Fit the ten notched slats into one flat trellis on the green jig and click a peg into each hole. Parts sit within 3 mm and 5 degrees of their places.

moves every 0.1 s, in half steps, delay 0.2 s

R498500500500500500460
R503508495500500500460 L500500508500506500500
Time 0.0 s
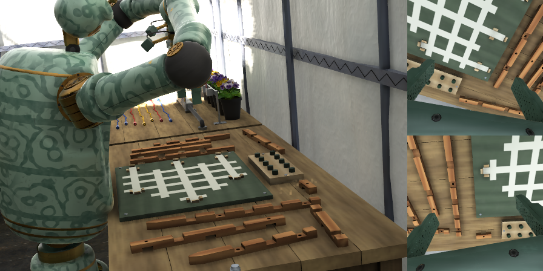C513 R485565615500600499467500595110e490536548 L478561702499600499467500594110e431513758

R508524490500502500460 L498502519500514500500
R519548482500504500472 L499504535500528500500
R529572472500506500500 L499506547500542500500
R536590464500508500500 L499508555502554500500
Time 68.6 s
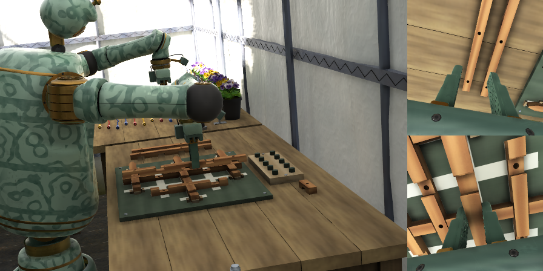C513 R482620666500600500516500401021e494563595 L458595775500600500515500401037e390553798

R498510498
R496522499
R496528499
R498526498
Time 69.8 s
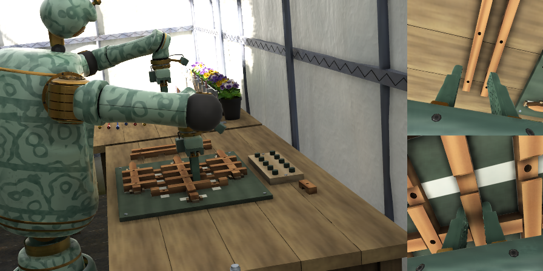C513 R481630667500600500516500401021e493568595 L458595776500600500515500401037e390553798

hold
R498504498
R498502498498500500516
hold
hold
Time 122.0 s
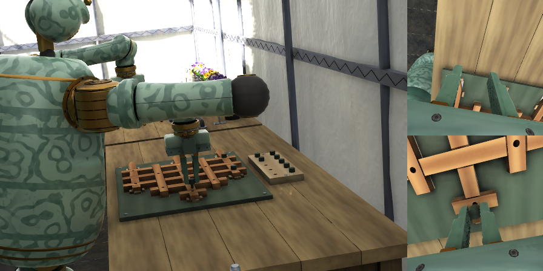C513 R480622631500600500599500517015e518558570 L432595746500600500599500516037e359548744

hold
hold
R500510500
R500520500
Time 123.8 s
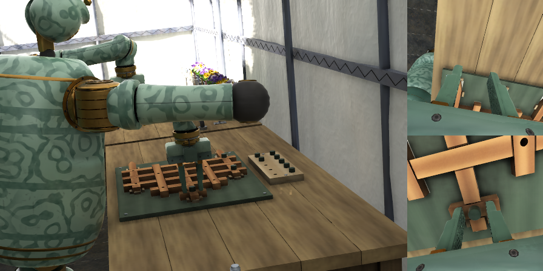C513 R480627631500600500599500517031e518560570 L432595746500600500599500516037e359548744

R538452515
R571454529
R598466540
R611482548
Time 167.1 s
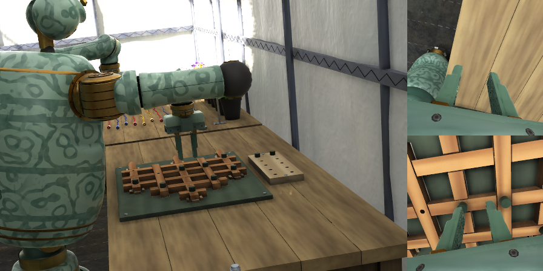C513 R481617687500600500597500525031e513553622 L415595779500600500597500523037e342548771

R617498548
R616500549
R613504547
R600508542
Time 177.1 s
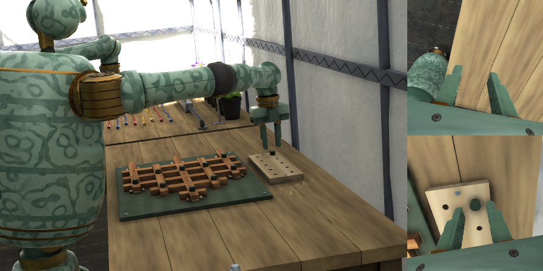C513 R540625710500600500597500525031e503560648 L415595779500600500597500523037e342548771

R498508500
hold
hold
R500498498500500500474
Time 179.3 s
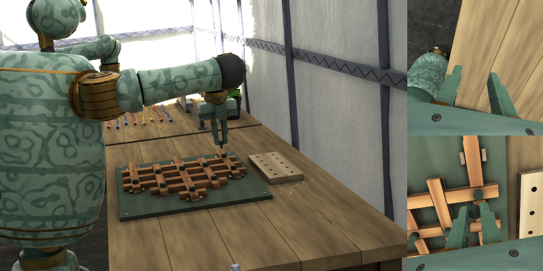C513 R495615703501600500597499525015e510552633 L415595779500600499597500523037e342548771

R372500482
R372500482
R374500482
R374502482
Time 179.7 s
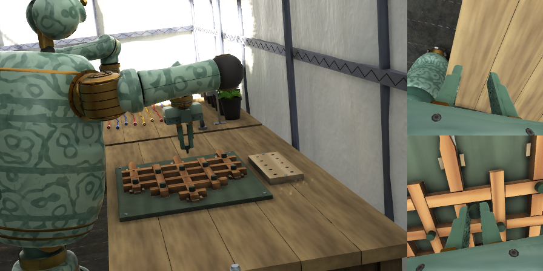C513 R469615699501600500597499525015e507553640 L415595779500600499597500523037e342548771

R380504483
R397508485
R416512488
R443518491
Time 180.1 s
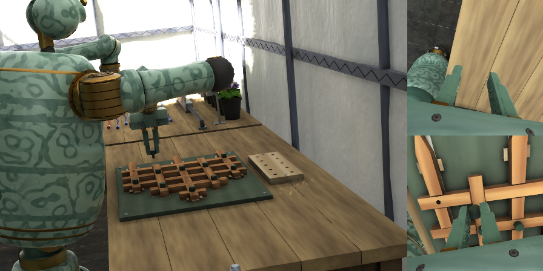C513 R445616695501600500597499525015e500556653 L415595779500600500597500523037e342548771

R464520493
R483514497
hold
hold
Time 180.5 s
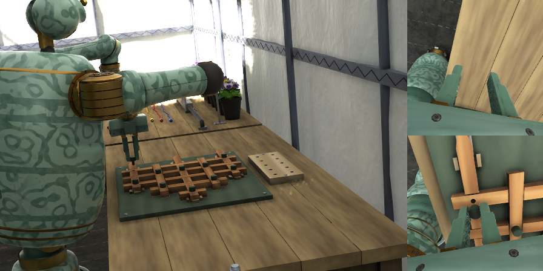C513 R434620694500600500597500525015e496559658 L415595779500600500597500523037e342548771

hold
R502506500
R504514501
R504518501502500502500
R502518500
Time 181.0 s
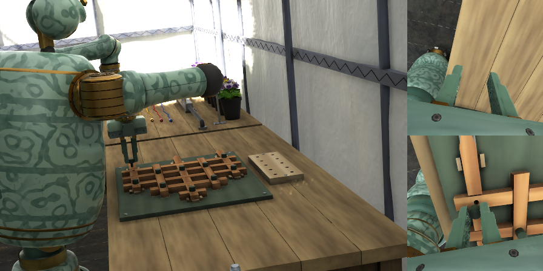C513 R434621694500600500597500525015e496560658 L415595779500600500597500523037e342548771

hold
hold
hold
R500510500
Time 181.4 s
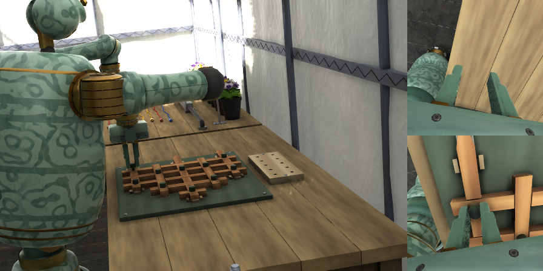C513 R434624694500600501597500525015e497561657 L415595779500600500597500523037e342548771

R500520500
R500526500
R500526500
R500520500
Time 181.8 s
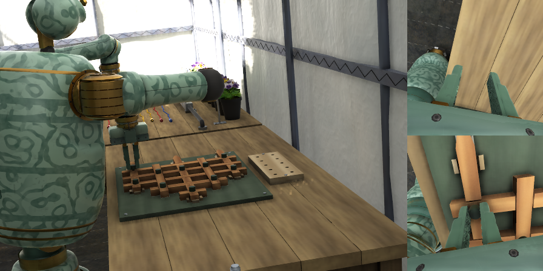C513 R434626694500600501597500525015e497563657 L415595779500600500597500523037e342548771

hold
hold
R500510498
R500502498498500500516
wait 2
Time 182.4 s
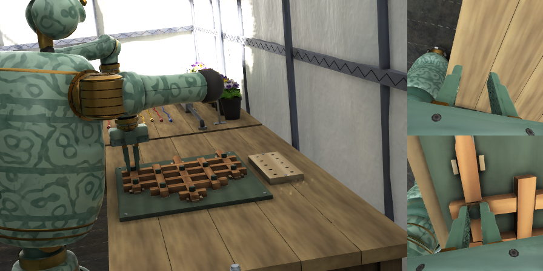C513 R434626694500600501597500525015e497563657 L415595779500600500597500523037e342548771

hold
hold
hold
R500478500
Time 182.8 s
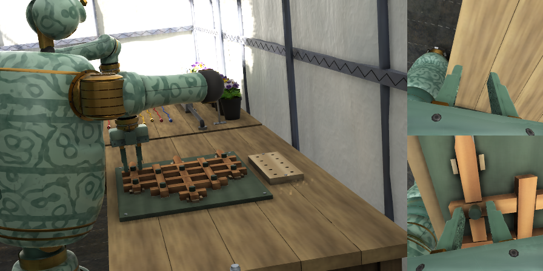C513 R434627694500600500597500525031e496563657 L415595779500600500597500523037e342548771

R504456499
R519432492e517462482
R541420480500500500539e529454462
R573426467e545452430
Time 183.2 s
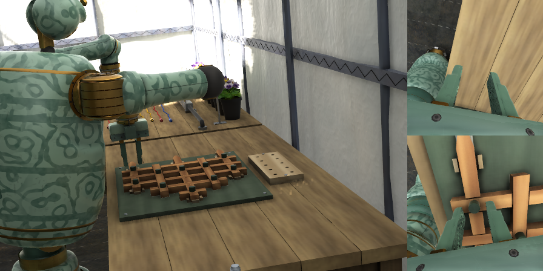C513 R436619693500600500597500525031e498558656 L415595779500600499597500523037e342548771

R599444456e556458399
R615464451e553468384
R618478448500500498500e545478377
R620486448
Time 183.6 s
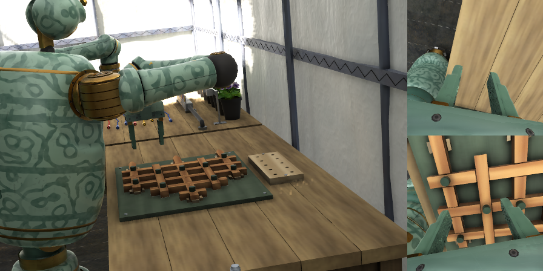C513 R454606686499600501597500525070e509550637 L415595779500600500597500523037e342548771

R620486448
R622484446
R620486446498500498500
R622486446
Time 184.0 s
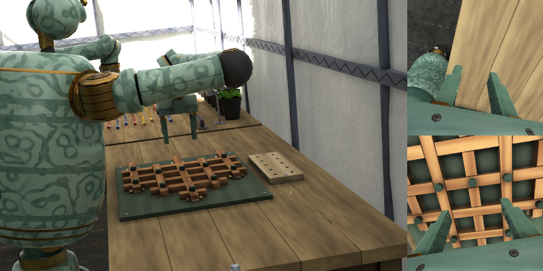C513 R479603675499600501597500525070e514547611 L415595779500600500597500523037e342548771

R622486448
R622486446
R620486446
R620486446
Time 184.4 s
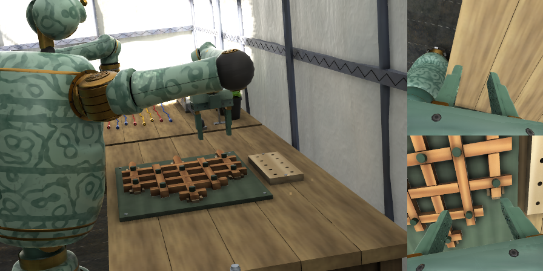C513 R504600665499600501597501525070e512546593 L415595779500600500597500523037e342548771

R620486446
R620486448
R614488449498500498500
R601488454
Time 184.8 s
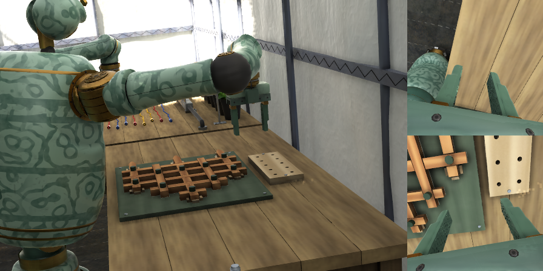C513 R528597654499600501597501525070e510546584 L415595779500600500597500523037e342548771

R586490461
R564494471
R543496481
R522496489
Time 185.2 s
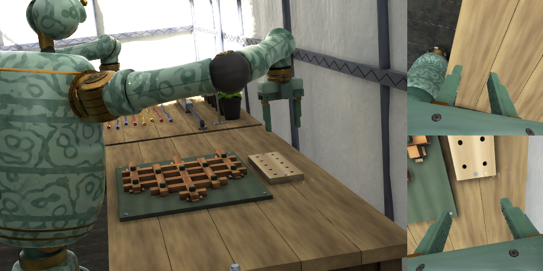C513 R546595647499600501597501525070e510546584 L415595779500600500597500523037e342548771

hold
hold
R500500498
hold
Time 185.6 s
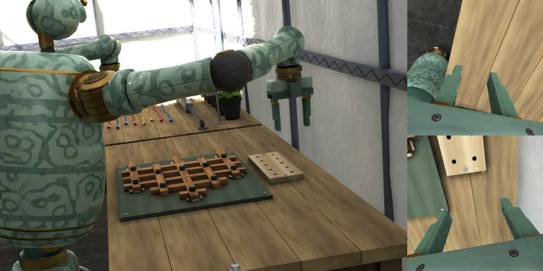C513 R549595645500600500597500525070e510545585 L415595779500600500597500523037e342548771

hold
hold
hold
hold
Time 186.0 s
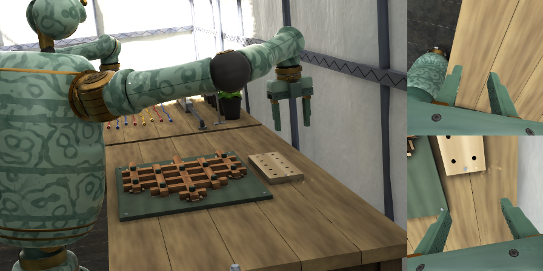C513 R549595645500600500597500525070e510545585 L415595779500600500597500523037e342548771

hold
hold
hold
hold
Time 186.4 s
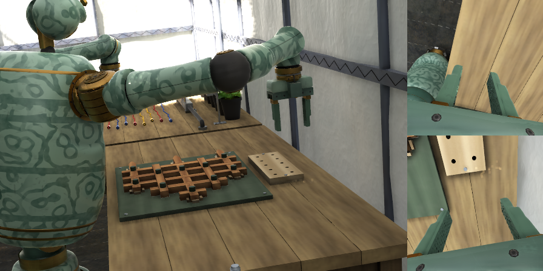C513 R549595645500600500597500525070e510545585 L415595779500600500597500523037e342548771

done
